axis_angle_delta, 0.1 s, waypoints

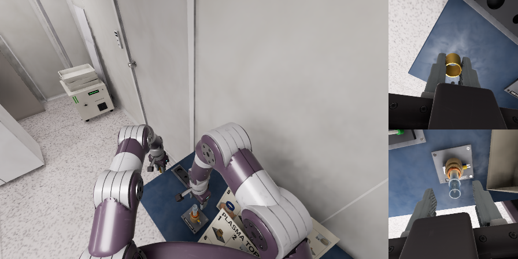R 356 18 190, 0 0 -100, -69 -72 0, 56. L 545 236 128, 1 0 -100, -35 -94 0, 23. Base. Camera 24 9 957, 72 6 -70, 8 -100 0

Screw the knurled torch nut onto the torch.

right position: 1.4 -2.1 1.6; rotation: -0.28 0.04 -0.96 0.7
left position: 0.1 0.0 0.0; rotation: -0.60 0.72 -0.34 0.2; gripper: 0.0
base: 0.0 0.0 0.0
